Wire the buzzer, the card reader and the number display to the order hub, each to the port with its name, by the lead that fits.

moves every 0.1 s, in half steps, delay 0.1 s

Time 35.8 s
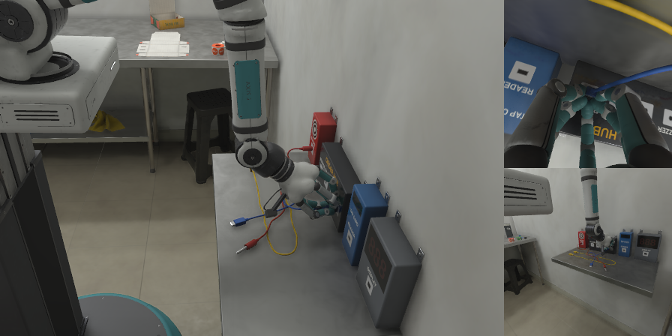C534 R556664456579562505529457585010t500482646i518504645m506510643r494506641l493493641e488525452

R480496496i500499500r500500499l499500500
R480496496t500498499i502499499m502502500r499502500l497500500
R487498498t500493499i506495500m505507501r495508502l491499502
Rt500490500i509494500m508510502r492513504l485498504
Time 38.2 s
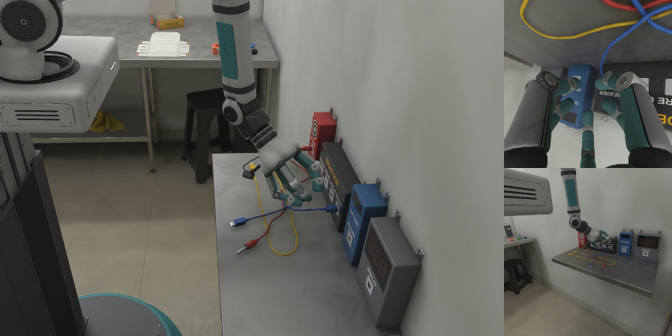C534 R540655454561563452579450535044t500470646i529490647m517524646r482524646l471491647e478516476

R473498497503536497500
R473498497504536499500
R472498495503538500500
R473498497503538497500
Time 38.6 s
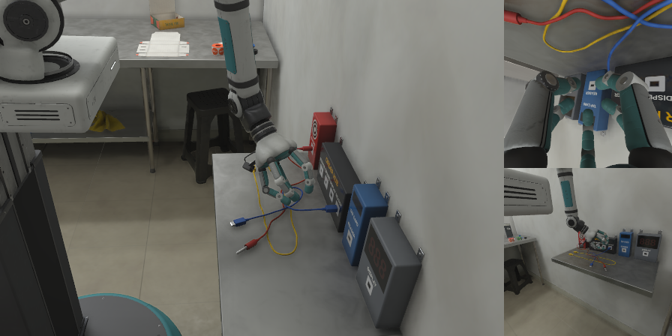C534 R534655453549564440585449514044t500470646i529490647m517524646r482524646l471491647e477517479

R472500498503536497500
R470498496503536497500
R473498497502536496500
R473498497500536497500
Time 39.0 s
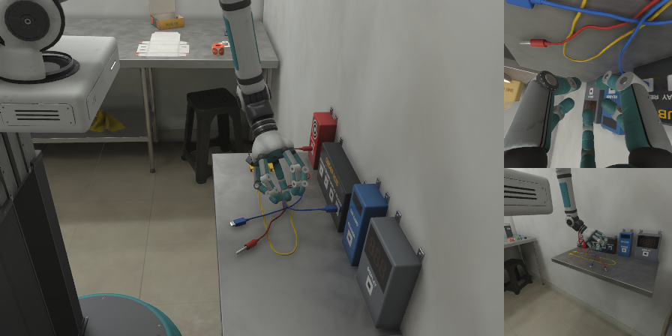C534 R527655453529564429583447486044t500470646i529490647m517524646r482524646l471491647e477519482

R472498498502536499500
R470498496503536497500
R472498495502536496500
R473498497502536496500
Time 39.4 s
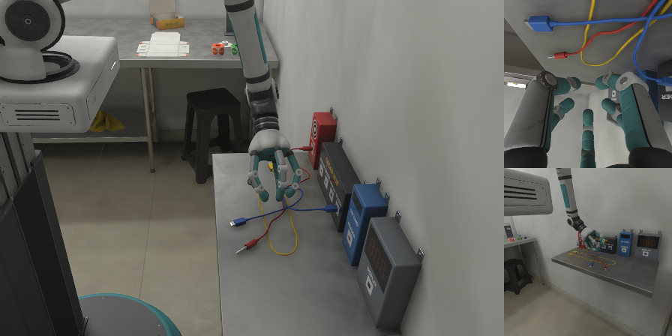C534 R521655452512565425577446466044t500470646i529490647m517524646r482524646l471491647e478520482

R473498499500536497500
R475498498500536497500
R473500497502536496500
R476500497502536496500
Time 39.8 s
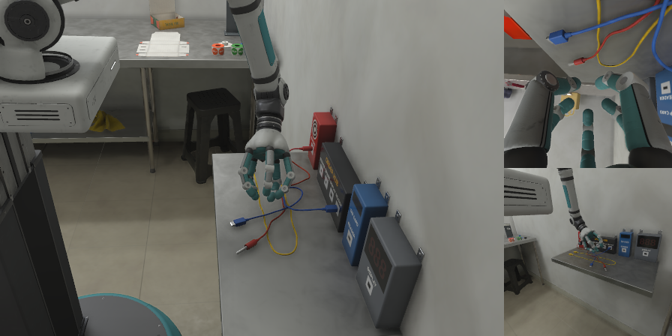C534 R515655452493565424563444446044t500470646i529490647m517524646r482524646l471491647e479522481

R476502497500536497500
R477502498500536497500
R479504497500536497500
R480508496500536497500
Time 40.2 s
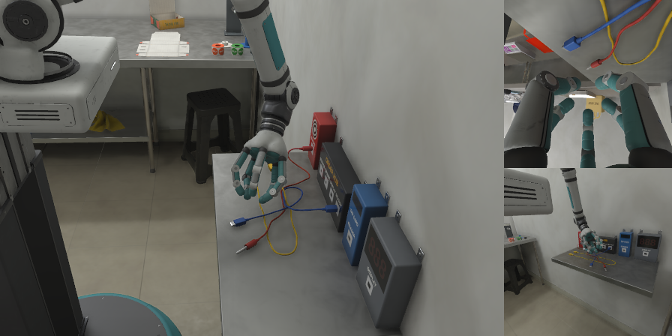C534 R510655452475566429544443431044t500470646i529490647m517524646r482524646l471491647e481524479

R482510497499536496500
R483510499499536496500
R486512499500536497500
R486514499500536497500
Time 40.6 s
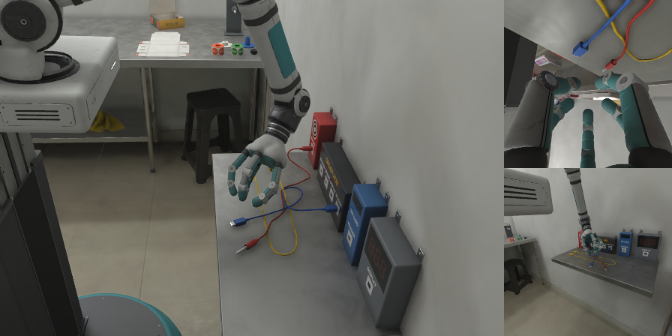C534 R506657453458566438521441422044t500470646i529490647m517524646r482524646l471491647e484527475

R487516498499536496500
R490520498497532497500
R493522498499524498500
R496520498500516500500
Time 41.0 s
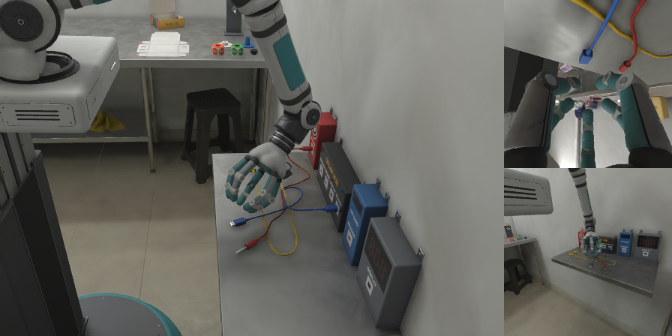C534 R503662453444567451499440420044t500470646i529490647m517524646r482524646l471491647e487532470

hold
hold
hold
R496512498502500499500
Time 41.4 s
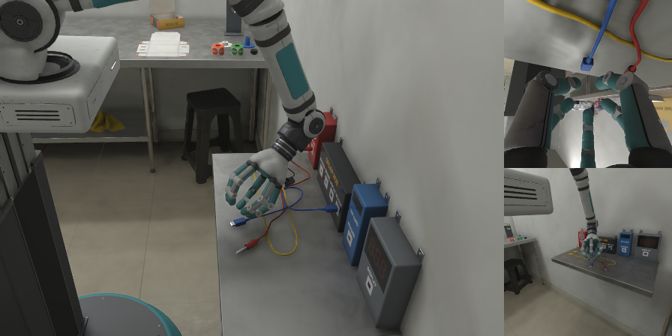C534 R502664453441567455493440420044t500470646i529490647m517524646r482524646l471491647e488535469

R495524497502502499500
R496532495
R499532498
R499524498
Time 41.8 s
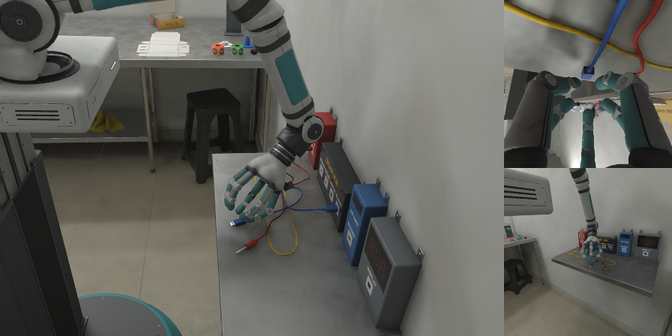C534 R502670453441567455492440420044t500470646i529490647m517524646r482524646l471491647e489541469

R499512498
R499504498
hold
R497502497t500498501
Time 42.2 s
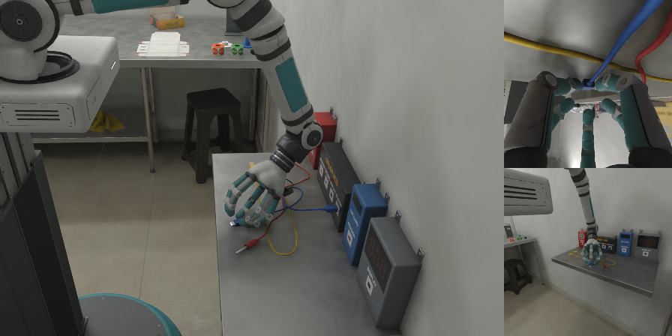C534 R502673453441567455492440420043t500471646i528492646m517524646r482524646l471491647e490542469

Rt500497501i502498501
Rt500499501i500499501m500499500l502501499
R497504497t500503501i497500501m498496501r502497501l506502500
Rt500507501i493501501m496494501r504494501l509503500
R496506495t500509501i491501501m494492500r506491500l511503500
R496506495t500500501i489502500m493490499r507490499l512504499
R496504498t500496500i488501500m493490500r507490500l511504500
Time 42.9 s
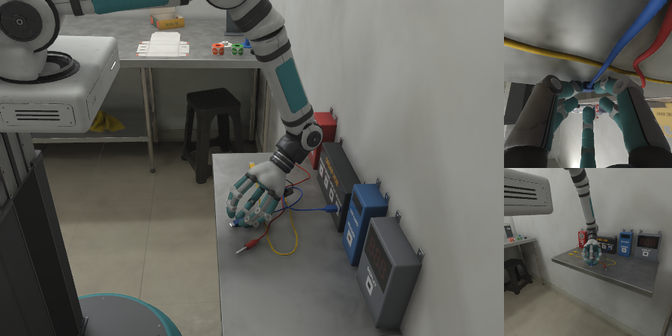C534 R502674453441567456492440420028t500479647i522496647m513518647r486518647l480493647e490543469

R496504498i491499499m495493500r506492500l506502500
R497506497i489499498r503496500l505502500
Rt500500501i490498496m497497498r503497498l504501498
Rt500506498i482501490m493491492r507491492l512504492
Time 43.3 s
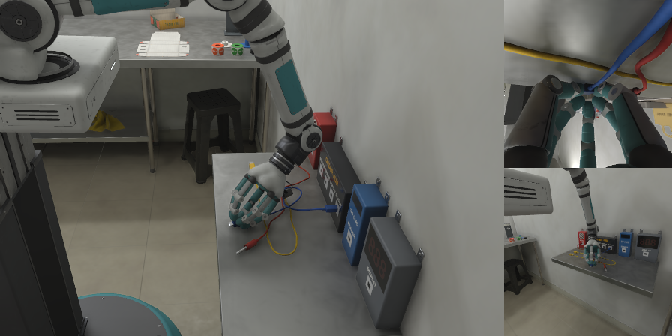C534 R502674453441567456492440420015t500479644i518499649m508510647r492511647l489496647e490543469

Rt500511495i475503485m489484487r511485487l519506487
Rt500513494i473502483m488483486r512484486l519507486
R497502497r511485488
Rm490487489
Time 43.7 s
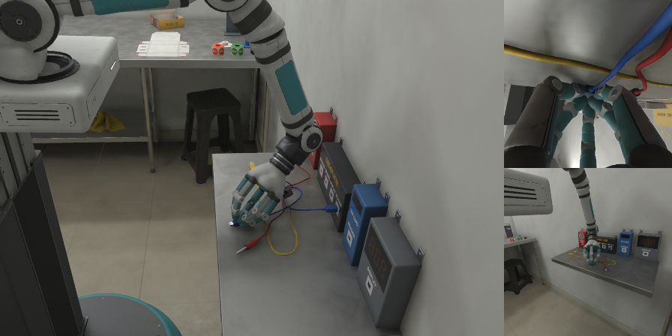C534 R502674453441567456492440420008t500481645i516502647m505505643r495508644l494498643e490544469

Rl515506489
hold
R497494497500498497500t500513493i473502483m489487488r511484487
R500470494500494497500
R505450493500484500500l515507489
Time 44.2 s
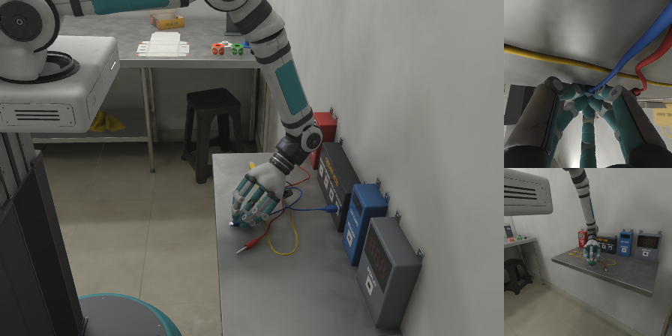C534 R502674453441567455492440420008t500481645i516502647m505505643r494508644l496497642e490543469

R511446491501474502500
R513452491501466502500
R515462490500464503500
R516470488501464504500m493486490
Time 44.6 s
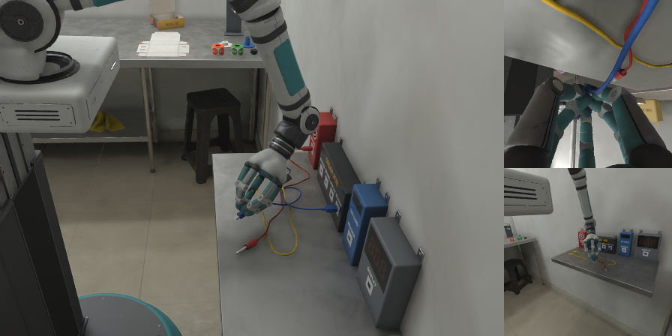C534 R505662451452567444510441420006t500483644i512503645m500506641r491502643l504496638e486531472

R518476487501464504500t500507496i482499489m497489494r513494492l502506498
R518480487501464502500t500504498i486498493m499492497r510498496l498505501
R518482487501464502500m500493497
R518484487500462503500t500502499i489497495m501495499r509500497l495504503
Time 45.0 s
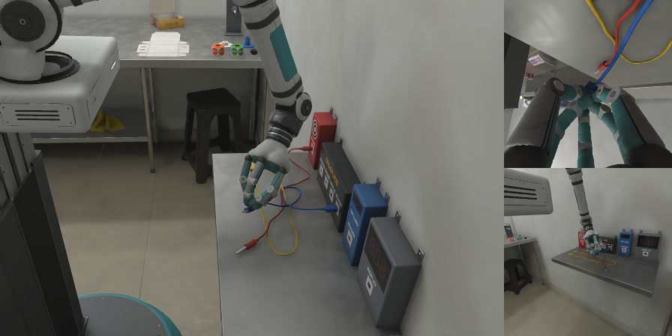C534 R509658449465567435531442424006t500483644i512503645m500507642r490502643l504496638e484527474

R519486486500462503500
R522488486500464503500
R524492485500464503500l496504502
R524494485500464503500
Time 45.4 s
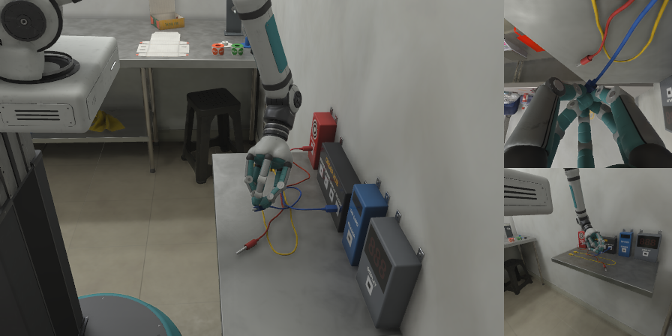C534 R515655446483566427552443436008t500482645i512502646m501507643r490503644l503496639e482523476

R524494485500464503500
R524496485498464501500
R525498483500464500500
R525498483500464503500
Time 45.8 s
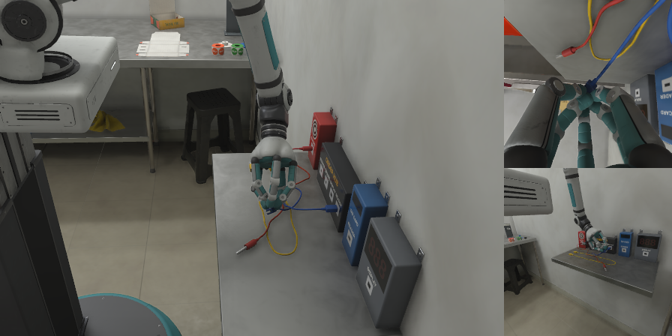C534 R522654442505566425570444456008t500482645i512502646m501507643r490503644l503496639e480519475

R525498483500464503500
R525498483498464501500
R525498483498464501500
R525498483498462501500
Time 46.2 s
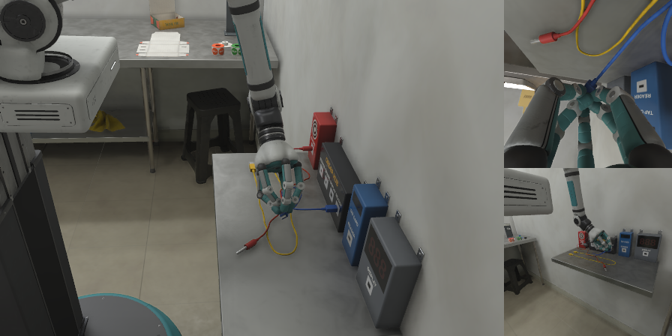C534 R528654439522566428580446475008t500482645i512502646m501507643r490503644l503496639e480518473

R525498483498462501500
R524498485498464501500
R524498485498464501500
R525498486498464501500
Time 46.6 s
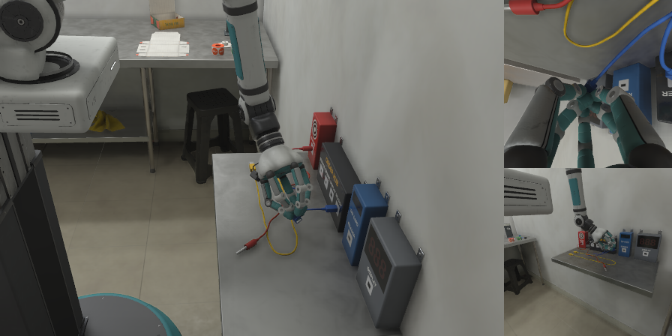C534 R535654436542565437585447502008t500482645i512502646m501507643r490503644l503496639e481515467

R524498485497464503500t500504498i488498494m500493497r509498496
R524498485497464503500t500503498i489498494m500494497r509499496
R522498486497462500500
R521498487497462500500
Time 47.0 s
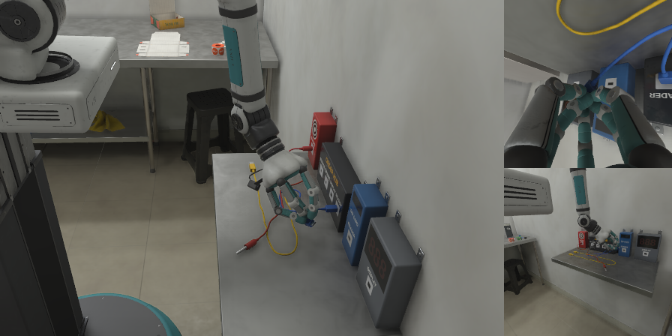C534 R540654434555565448583449523008t500482645i512502646m501507643r490503644l503496639e481515462

R518500487498464501500t500505498i487498493m499492496r510497495l498505501
R518500487498464501500t500503499i489497495m500494498r509499497l496504502
R516498488497462500500
R515498490497462500500t500504498i488498494m500493497r510498496l497504501
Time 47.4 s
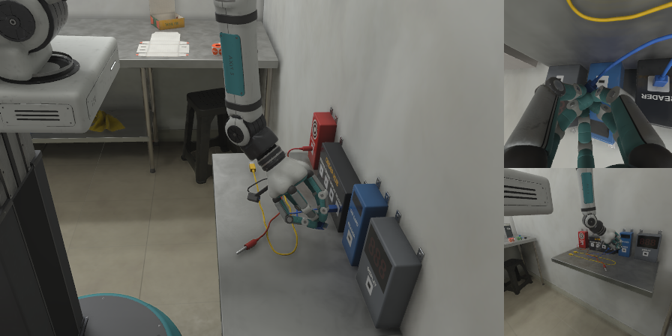C534 R546655431568565466572450549008t500482645i512502646m501507643r490503644l503496639e482514450

R512500490497464500500t500506497i486499492m498491495r511496494l499505500
R511500491497464500500t500504498i488498494m500493497r510498496l497505502
R509500492497464500500
R509500492497462500500
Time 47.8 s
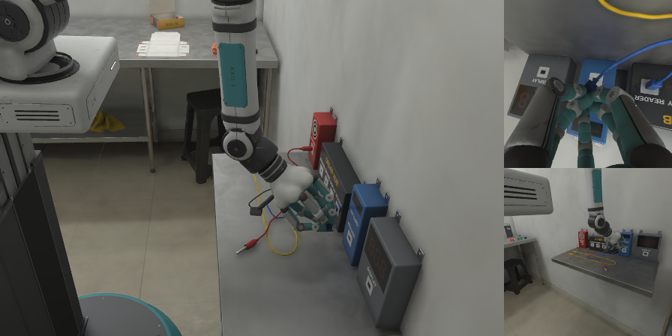C534 R549655430574564482558452566008t500482645i512502646m500507643r490503644l503496639e483515443

R508500493497462500500l497504501
R503500495499466498500t500506497i486499492m498491495r511496494l499505499
R502500496499474498500t500504498i488498494m500493497r509498496l497505501
R502500499499482498500t500503498i489498494m500494497r509499496l496504502
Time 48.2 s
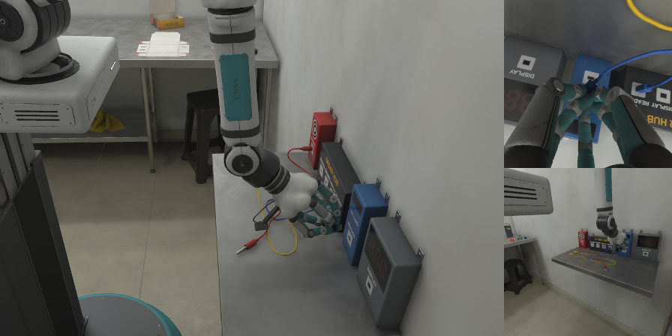C534 R551655429577564503535454581007t500482645i512502646m500507643r490503644l503496639e482516431

R500500500
hold
hold
hold
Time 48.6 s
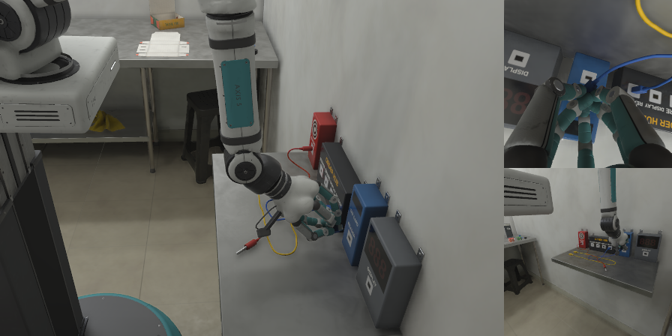C534 R551656430577563507531454583008t500482645i512502646m501507643r490503644l503496639e482516430

R495504494498506504500
R491510489497514508500
R491516487494522511500
R491522484492528512500
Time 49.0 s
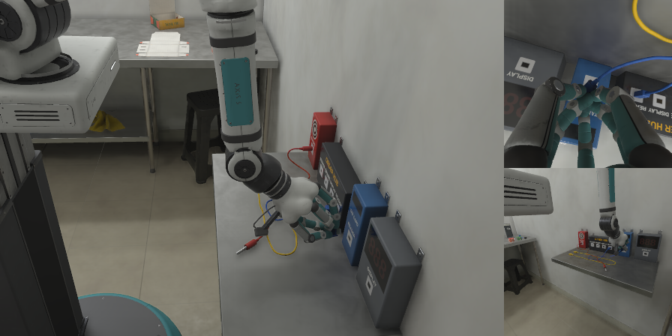C534 R550658427574568498541458581008t500482645i512502646m501507643r490503644l503496639e482516433

R488526484492532515500t500504498i488498494m500493497r510498496l497505501
R488528484492532515500t500506497i486499492m498491495r511496494l499505500
R491530487492532515500t500508496i484500490m497489493r512494492l501506498
R494532487493530514500t500509495i481500489m496487492r514492491l503507497
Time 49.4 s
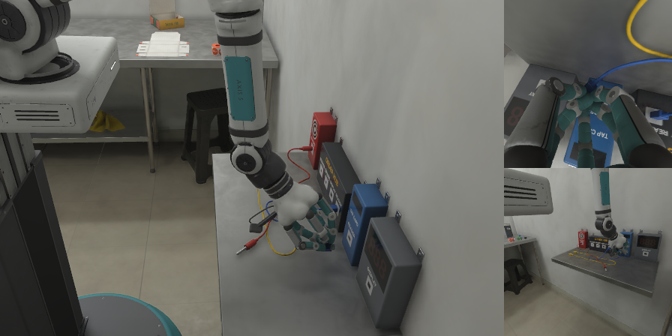C534 R548665423563574477563468571007t500483645i511502645m500507643r490502644l503496639e485519440

R495528491495524512500t500510494i479501487m495486490r515491489l505508495
R498522494495518510500t500511493i479501486m494485489r515490488l506508494
R497518497497512505500t500512493i478501485m494485488r516489487l507508493
R496514498497508503500
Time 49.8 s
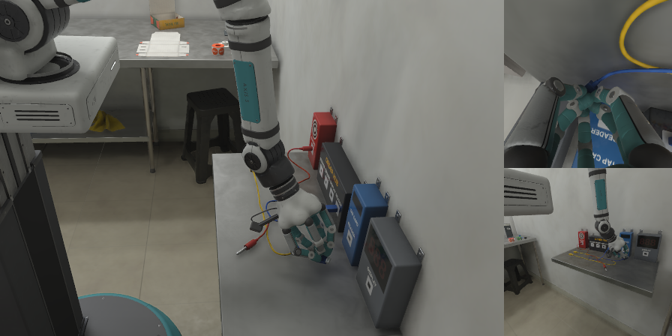C534 R547671422553578467575475562007t500483644i511503645m500507642r490502643l504496638e487524444

R499506498498504501500m494485489
hold
Rl506508494
hold
Rt500511494i479501486m494486490r515489488l506506494
Rt500505496i487498491m499493495r510496493l498503499
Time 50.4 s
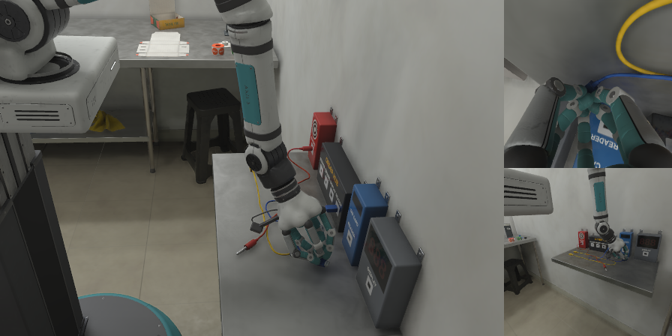C534 R547672422552578465576476560007t500483644i511503645m500507642r490502643l504496638e487525445

Rt500495500i504492499m509507502r500510500l481497506
Rt500488502i517488502m516517504r492521503l470493508
Rt500487503i518491503m517518505r492521504l469493510
Rt500489502i516492503m512513503r493515503l479497505
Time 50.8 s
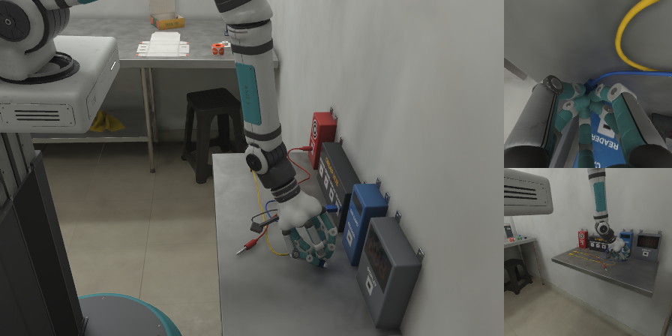C534 R547672422552578465576476560025t500475645i518495645m509516644r487513645l486492643e487525445

Rt500495501i508496501
Rt500496501
Rm501500500
R497498500t500497501r500501500
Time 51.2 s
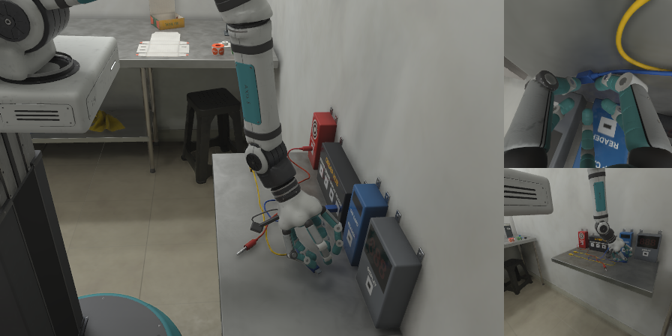C534 R547672422552578465576476561044t500470646i528491646m517525646r482524647l471491647e487525445

R496496498502502499500
R496492495506512492500
R496488495510522484500t500499501
R497484497510526481500t500501500
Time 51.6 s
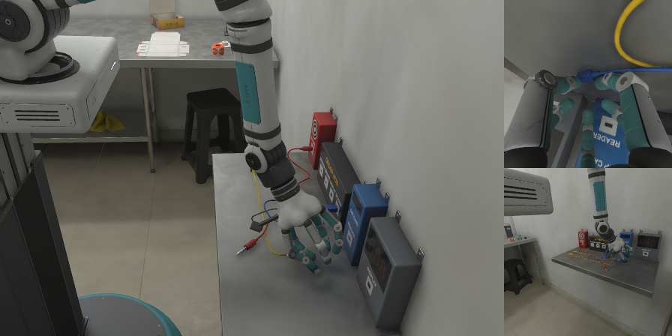C534 R547671422553577464578473557046t500468647i529490646m518525646r482525647l471491647e487524445

R499484496510528481500t500502500
R498486494511528482500i499500500
R498488494511526482500
R499490496510526481500
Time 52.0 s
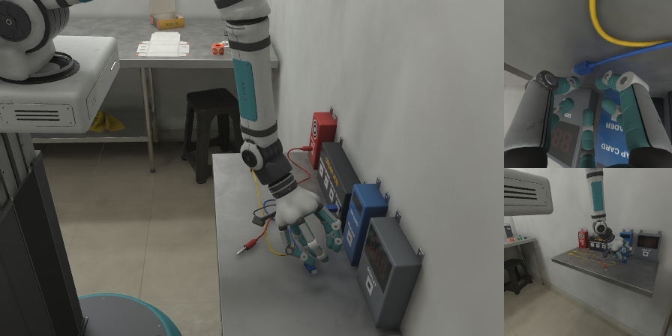C534 R547668421555572459583456535045t500469647i529490647m518525646r482525647l471491647e487523447

R497492497510528481500
R499494498511528482500
R500496497510526484500
R499496496506516489500
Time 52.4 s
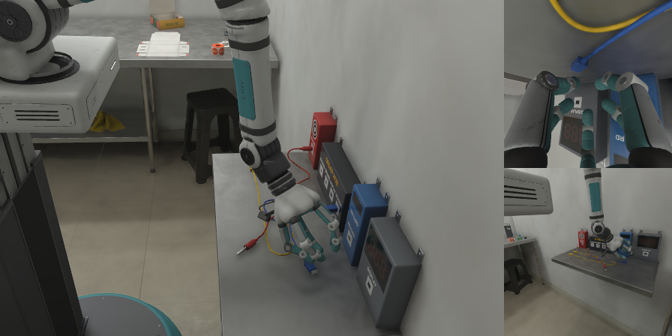C534 R547666420556568453581443513045t500469647i529490646m518525646r482525647l471491647e487525450

hold
hold
hold
R494502500500510500500
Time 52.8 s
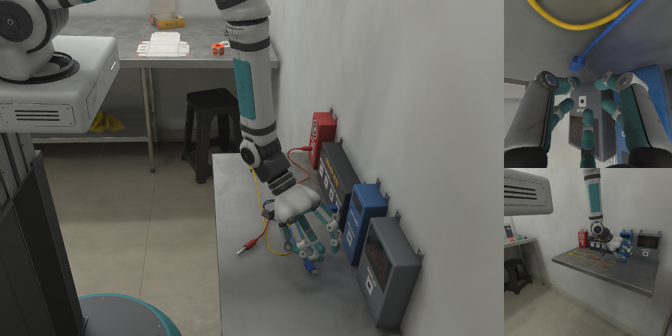C534 R547666420556567451580440508045t500469647i529490646m518525646r482525647l471491647e487525450

R490504498500522500500
R489504499499528498500
R487506498499530498500
R487508498500532500500
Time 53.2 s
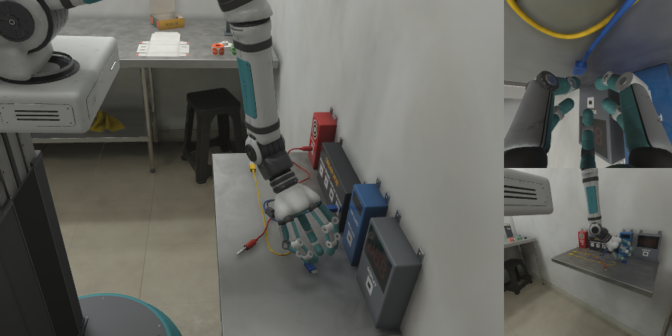C534 R545667419547567442579439495045t500469647i529490646m518525646r482525647l471491647e488527453

R485510497500532500500
R486516499500528500500
R490522498500524500500
R495518497500514500500
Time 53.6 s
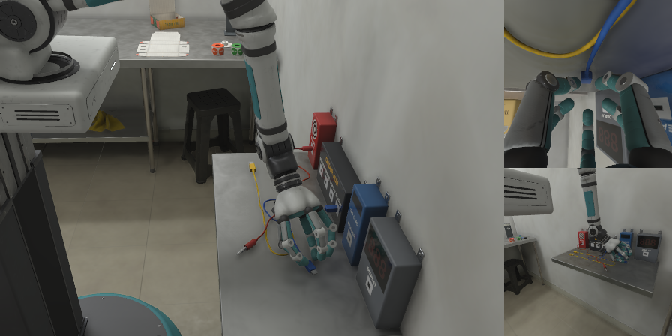C534 R542670419533567433576439478045t500469647i529490646m518525646r482525647l471491647e489531457

R496512498
R499506498
Ri501499500
Ri502499501
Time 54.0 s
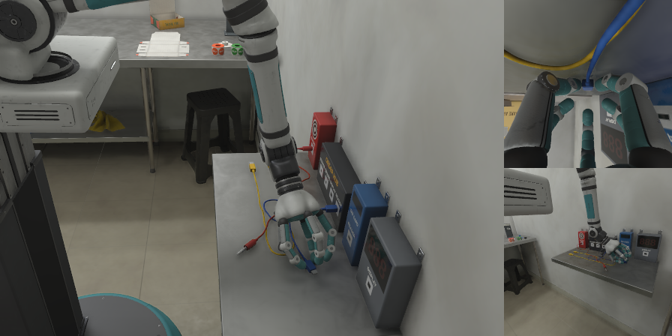C534 R541673419530567432575440474043t500472646i527492646m518525646r482525647l471491647e490534458

Rt500497501
Rt500500501i500499501m499499500r501498500l502500500
R497504497t500504501i497500501m497496500r503495500l505501500
R499506496t500507501i493501501m495493500r505493500l508502500
R499506496t500509500i491502500m494491500r507491500l510503500
R497506497t500499500i501498500m493491500r507491500l511504500
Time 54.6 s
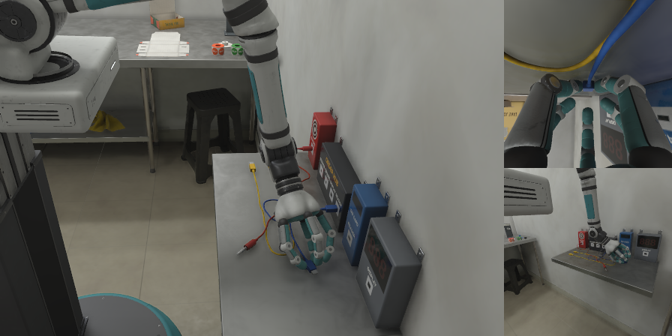C534 R542673419530567432575440474032t500477647i523494647m515520647r485520647l476492647e490535458

R497506497m493490500r508490500l512504500
R497506497t500503499i493498498m498497498r503497498l503501498
Rt500510496i485501494m495493493r506492492l509503493
R497506497t500516493i478502490m492488488r509488487l514505488
